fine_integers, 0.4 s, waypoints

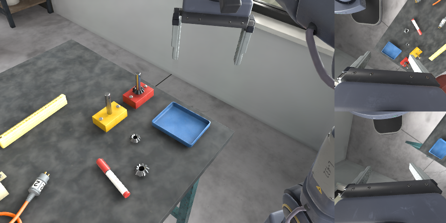R 376 14 1221, 0 0 -100, 0 100 0, 110. L 298 417 1205, 1 0 -100, 0 100 0, 110. Camera -161 474 1506, 70 1 -71, 8 -100 6
37641,1351,122076,-9,-31391,27,11000,29763,41652,120521,19,31364,-44,11000

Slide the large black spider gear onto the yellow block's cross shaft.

37722,1409,121997,-18,-31402,10,11000,36656,46820,114416,-438,30586,1,8800
